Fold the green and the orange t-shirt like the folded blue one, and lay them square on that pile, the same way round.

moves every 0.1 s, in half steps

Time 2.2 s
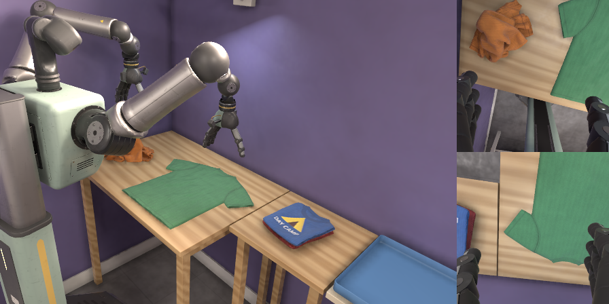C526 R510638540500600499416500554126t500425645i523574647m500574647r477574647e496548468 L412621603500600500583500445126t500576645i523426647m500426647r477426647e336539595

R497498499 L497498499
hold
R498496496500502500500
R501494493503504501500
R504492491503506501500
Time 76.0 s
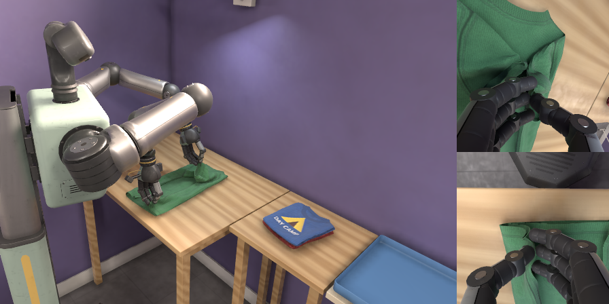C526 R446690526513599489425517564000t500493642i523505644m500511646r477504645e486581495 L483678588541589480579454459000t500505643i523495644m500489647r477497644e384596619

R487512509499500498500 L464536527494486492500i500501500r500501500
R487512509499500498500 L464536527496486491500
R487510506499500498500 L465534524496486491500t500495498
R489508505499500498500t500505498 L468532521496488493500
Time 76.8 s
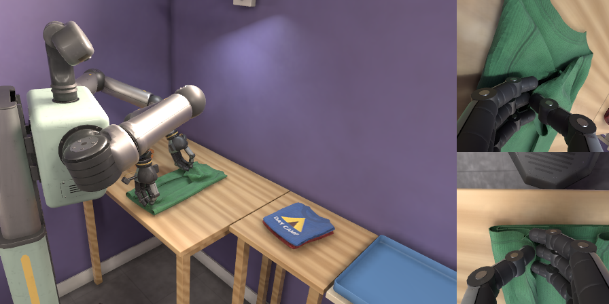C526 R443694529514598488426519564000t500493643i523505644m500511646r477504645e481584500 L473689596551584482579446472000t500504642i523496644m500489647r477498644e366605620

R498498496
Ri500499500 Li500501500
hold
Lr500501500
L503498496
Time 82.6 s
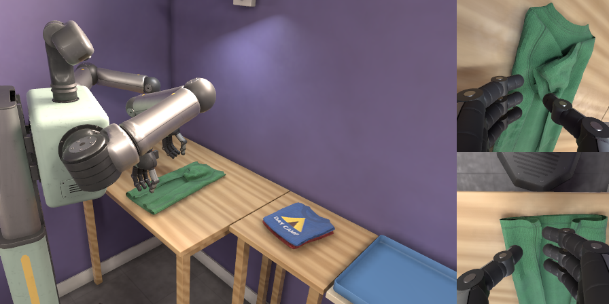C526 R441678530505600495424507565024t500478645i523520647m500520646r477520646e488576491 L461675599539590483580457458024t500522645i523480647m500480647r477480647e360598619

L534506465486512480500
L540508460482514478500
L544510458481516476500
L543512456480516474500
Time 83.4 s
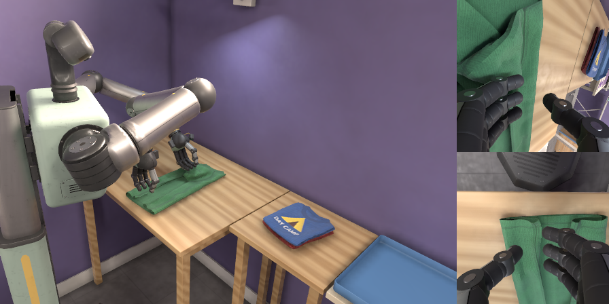C526 R441678530505600495424507565024t500478645i523520647m500520646r477520646e488576491 L479680583558567453552426458024t500522645i523480647m500480647r477480647e364606619

L514516484494504492500
L506518490e517504503
L502520495
L501524497
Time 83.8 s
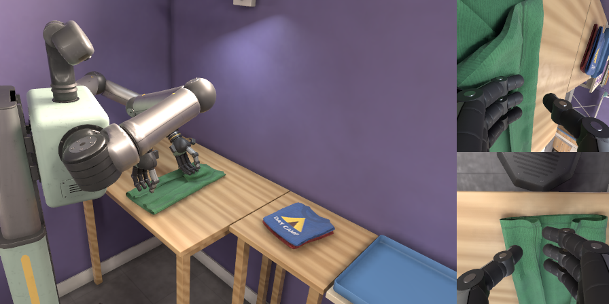C526 R441678530505600495424507565024t500478645i523520647m500520646r477520646e488576491 L480684582559564451550423459024t500522645i523480647m500480647r477480647e366608620

L498528496
L498526496
L498524496
L499516498
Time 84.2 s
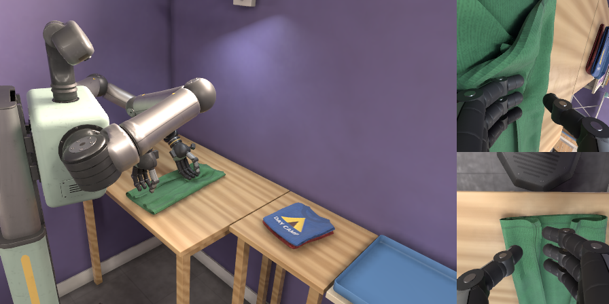C526 R441678530505600495424507565024t500478645i523520647m500520646r477520646e488576491 L480690582559564451550423459024t500522645i523481646m500480647r477480647e368610620

L499510498
hold
Li500498501
Li500497501
hold
Li500496501
Lm500498501
L502498499i500495501
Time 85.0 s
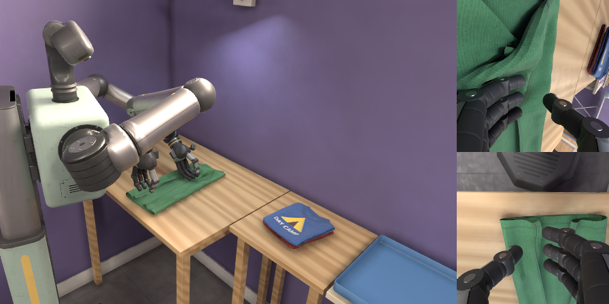C526 R441678530505600495424507565024t500478645i523520647m500520646r477520646e488577491 L480690582559565452550424459023t500522645i523482646m500481646r477480647e368610620

L505490502
L511480508i500495501
L517470512
L521468514i500498500
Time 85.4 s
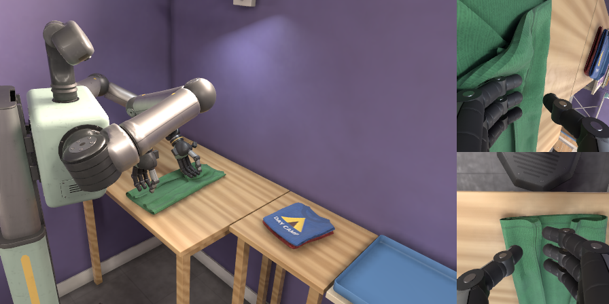C526 R441678530505600495424507565024t500478645i523520647m500520646r477520646e488577491 L483687584559565452550424459025t500522645i523478647m500479647r477480647e369609620

L521472516i500502500m500500499
L519482515i500503499
L517496512
L517508512
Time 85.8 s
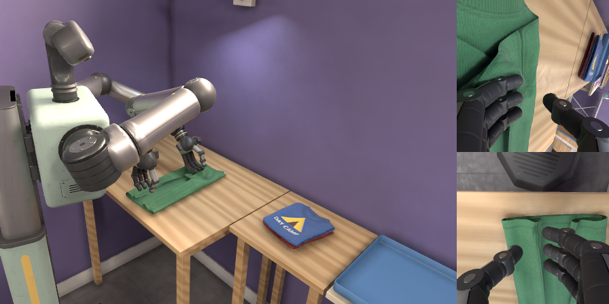C526 R441678530505600495424507565024t500478645i523520647m500520646r477520646e488576491 L487684587559564451550423459024t500522645i523479647m500480646r477480647e372608620

L517518512
L514522511
L512524510
L511520508
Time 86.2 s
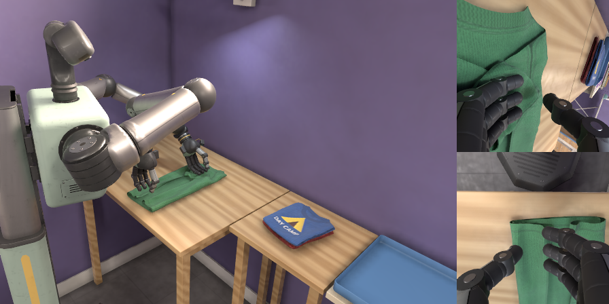C526 R441678530505600495424507565024t500478645i523520647m500520646r477520646e488576491 L490688590559564451550423459024t500522645i523480646m500480646r477480647e377610620

L507516505
L504510503m500500501
hold
L497500499i500499501
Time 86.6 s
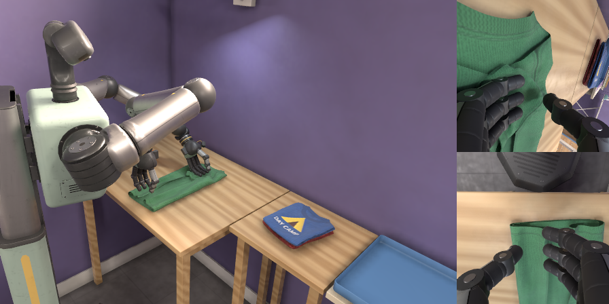C526 R441678529505600495424507565024t500478645i523520647m500520646r477520646e488576491 L492690591559564451550423459023t500522645i523481646m500482646r477481646e379611619

L494492501504500503500i500498501m500498501
L488478504505500506500
L480464505509500509500m500497500
L474454506510500511500m500498500e487462502
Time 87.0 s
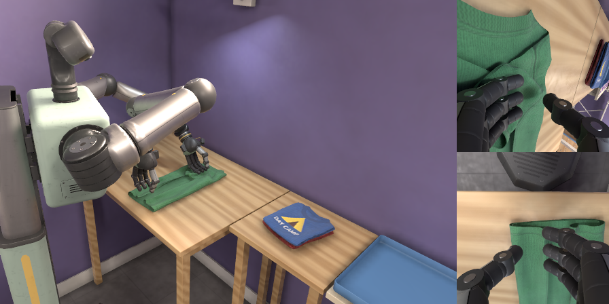C526 R441678530505600495424507565024t500478645i523520647m500520646r477520646e488577491 L489687593556569454553427456024t500522645i523480647m500480647r477480647e377608620

Re497494499 L472450507510500511500m500500499
L477454507510502511500m500501500
L482468504507502510500
L489480501504500507500
